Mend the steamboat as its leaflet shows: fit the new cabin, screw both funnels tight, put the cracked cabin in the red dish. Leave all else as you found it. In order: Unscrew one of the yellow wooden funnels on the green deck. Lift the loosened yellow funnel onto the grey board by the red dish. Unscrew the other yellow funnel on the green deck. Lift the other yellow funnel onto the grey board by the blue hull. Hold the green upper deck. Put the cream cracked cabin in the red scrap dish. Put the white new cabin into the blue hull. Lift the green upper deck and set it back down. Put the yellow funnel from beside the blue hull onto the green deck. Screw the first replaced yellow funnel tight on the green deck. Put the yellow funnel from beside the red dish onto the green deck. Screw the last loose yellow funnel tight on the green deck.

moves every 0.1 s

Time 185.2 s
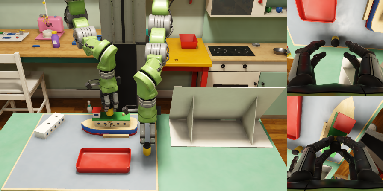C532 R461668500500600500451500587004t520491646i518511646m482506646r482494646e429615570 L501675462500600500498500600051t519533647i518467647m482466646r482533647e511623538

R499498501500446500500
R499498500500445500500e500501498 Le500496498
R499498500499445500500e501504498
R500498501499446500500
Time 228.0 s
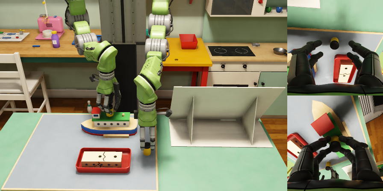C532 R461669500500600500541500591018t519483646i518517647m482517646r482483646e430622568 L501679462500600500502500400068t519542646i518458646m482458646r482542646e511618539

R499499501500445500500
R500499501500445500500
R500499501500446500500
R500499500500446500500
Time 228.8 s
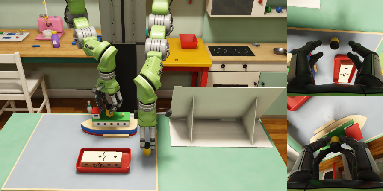C532 R461668499500600500408500540018t519483646i518517647m482517646r482483646e429614569 L501679462500600500502500400068t519542646i518458646m482458646r482542646e511618539

R499499501500488500500
hold
R500499501
Rt500502500i500497500m500497500r500502500
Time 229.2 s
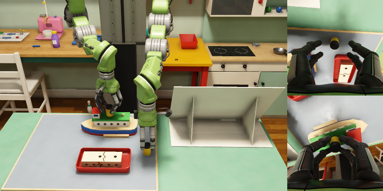C532 R461668499500600500405500530018t519483646i518517647m482517646r482483646e429613570 L501679462500600500502500400068t519542646i518458646m482458646r482542646e511618539

Rt500505500i500495500m500495500r500505500
Ri500495500
R500499501500501500500t500505500i500495500m500495500r500505500
Rt500505500i500495500m500495500r500505500
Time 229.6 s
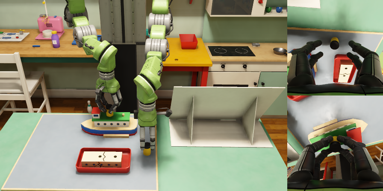C532 R461668500500600500405500531007t519489647i518512647m482513647r482487647e429613570 L501679462500600500502500400068t519542646i518458646m482458646r482542646e511618539

R500500501500501500500t500505500i500495500m500500499r500501500
Rt500501500i500498499m500497499r500502499
R500500501500502500500t500505497i500491496m500489496r500510496
R500499501500504500500t500509495i500485493m500483493r500516493
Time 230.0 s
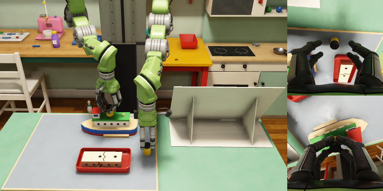C532 R461668500499600500406499533001t519492646i518509646m482511646r482490646e429613569 L501679462500600500502500400068t519542646i518458646m482458646r482542646e511618539

R500499501499512500500i500486493
R500499500499523499500
R500499500500537499500t499507497i500487494m500486494r500514494
R500498500500548500500t499508496i500485493m500484493r500516493
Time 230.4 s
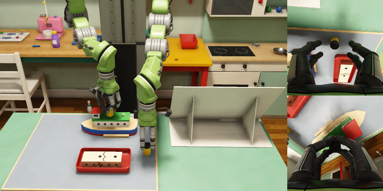C532 R461668500500600500427500568000t519494645i518507646m482508646r482491646e429615570 L501679462500600500502500400068t519542646i518458646m482458646r482542646e511618539

R500499500500554500500t499510496i500483492m500482492r500517492
R500499501500554500500t499511495i500481490m500481490r500520490
R500499501500554500500m500480490
R500499500500555500500t499511495
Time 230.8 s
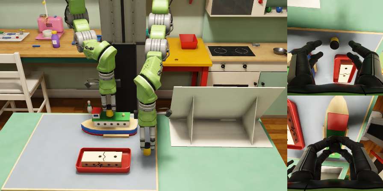C532 R461669500500600500497500600000t520495645i518507645m482508645r482492646e429619569 L501679462500600500502500400068t519542646i518458646m482458646r482542646e511618539

R500498500500555500500
R500499501500554500500
R500499501500555500500
R500499501500555500500
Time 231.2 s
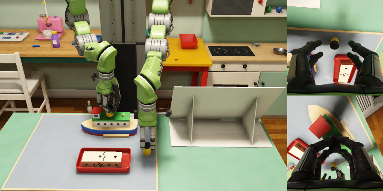C532 R461669500500600500570500571000t520496645i518507646m482507645r482492646e430623568 L501679462500600500502500400068t519542646i518458646m482458646r482542646e511618539

R500499501500555500500
R500499501500554500500i500480490r500520490
R499499501500554500500
R499499501500554500500
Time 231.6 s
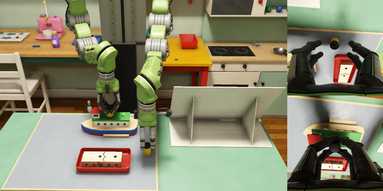C532 R461669500500600500600500500000t520496645i518507646m482507645r482492646e430627568 L501679462500600500502500400068t519542646i518458646m482458646r482542646e511618539

R499499501500554500500
R500499501500555500500
R500499501500555500500m500480490
R500499501500554499500
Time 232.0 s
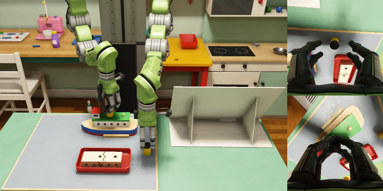C532 R461669500500600500570500428000t520496645i518507646m482507645r482492646e431631566 L501679462500600500502500400068t519542646i518458646m482458646r482542646e511618539

R500499501500554499500
R500499502500554500500
R500499502500555500500r500521490
R500499502500551500500
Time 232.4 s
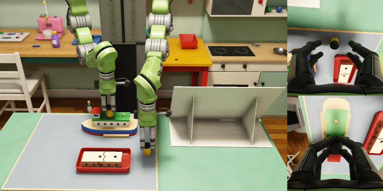C532 R461669500500600500498500400000t520496645i518507646m482507646r482492646e431634566 L501679462500600500502500400068t519542646i518458646m482458646r482542646e511618539

R500499501500532499500
R500499501500512500500
hold
hold
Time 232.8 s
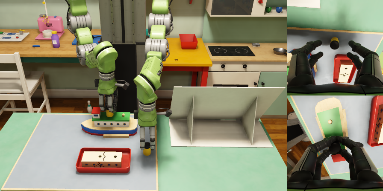C532 R461669500500600500479500402000t520496645i518507646m482507646r482492646e431634565 L501679462500600500502500400068t519542646i518458646m482458646r482542646e511618539

R500499501500498499500t499509496i500483492m500484492r500517492
R500499501500496499500t499504498i500489495m500489495r500512495
R500499501500492500500t499495500i500501499m500501499r500500498
R500499501500487500500t499488501i500509500m500509500r500492500
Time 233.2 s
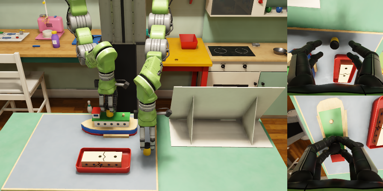C532 R461669500500600500487500401000t520493645i518508646m482508645r482490646e431634565 L501679462500600500502500400068t519542646i518458646m482458646r482542646e511618539

R500499502500477500500t499488502i500510501m500510501r500491501
R500498502499468500500t498490501i500510501m500510501r500491501
R500499502500458500500t499496501i500505501m500505501r500496501
R500499501500450500500t500499500i500501500m500501500r500499500
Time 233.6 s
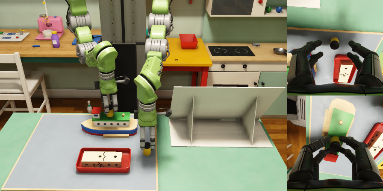C532 R461669500500600500538500408021t518481647i518518647m482518646r482482647e431633566 L501679462500600500502500400068t519542646i518458646m482458646r482542646e511618539

R499500500500446500500t500501500m500499500r500501500
R499499500499446500500
R499499501499446500500t500501500i500499500
R500499501500446500500
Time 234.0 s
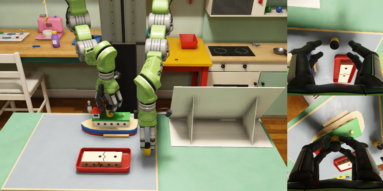C532 R461669500501600500593499463019t518483647i518517647m482517646r482483647e430630567 L501679462500600500502500400068t519542646i518458646m482458646r482542646e511618539

R500499501500446500500
R500499501500446500500
R500499501499446500500
R500499501499446500500
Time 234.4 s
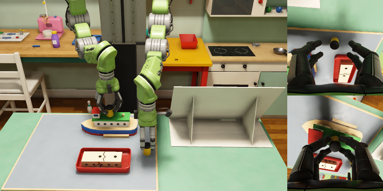C532 R461669500501600500592499540018t518483647i518517647m482517646r482483647e430627567 L501679462500600500502500400068t519542646i518458646m482458646r482542646e511618539

R500499501499446500500
R500499502500446501500
R500499501500446501500
R499499501500446500500
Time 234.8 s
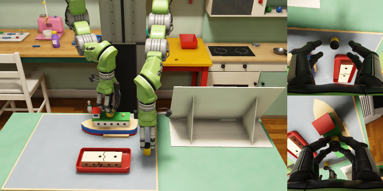C532 R461668500500600500536500593018t518483647i518517647m482517646r482483647e430623568 L501679462500600500502500400068t519542646i518458646m482458646r482542646e511618539

R499499501499446500500
R500499501499446500500
R500499501500446500500
R500499501500445500500
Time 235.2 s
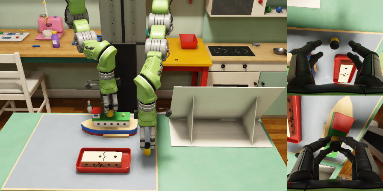C532 R461668500500600500459500591018t518483647i518517647m482517646r482483647e429620569 L501679462500600500502500400068t519542646i518458646m482458646r482542646e511618539

R500500501500445500500
R500499501499446500500
R499499501499446500500
R499499501500450500500
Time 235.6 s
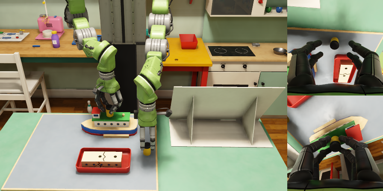C532 R461668500500600500406500534018t518483647i518517647m482517646r482483647e429617570 L501679462500600500502500400068t519542646i518458646m482458646r482542646e511618539

R500499501500468500500
hold
hold
hold
Rt500505500i500495500m500496500r500505500
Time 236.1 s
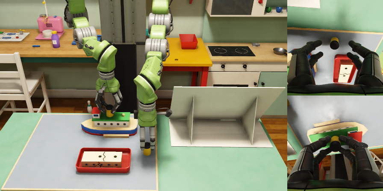C532 R461668500500600500401500516018t518483647i518517647m482517646r482483647e429615570 L501679462500600500502500400068t519542646i518458646m482458646r482542646e511618539

hold
Rt500505500i500495500m500495500r500505500
R500499501500501500500t500505500i500495500m500495500r500506500
Rt500505500i500495500m500500501r500506500e499488501
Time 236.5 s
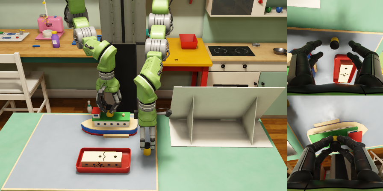C532 R461668500500600500401500517006t518489647i518512647m482513647r482488647e429615570 L501679462500600500502500400068t519542646i518458646m482458646r482542646e511618539

R500500501500501500500t500505500i500494500m500501500r500501500e500489500 Le500500499
R499500501500502500500t500506499i500493499
R499500501500505500500t500503498i500494497m500494498r500507497
R499500502500513500500t500507496i500489494m500487495r500514494
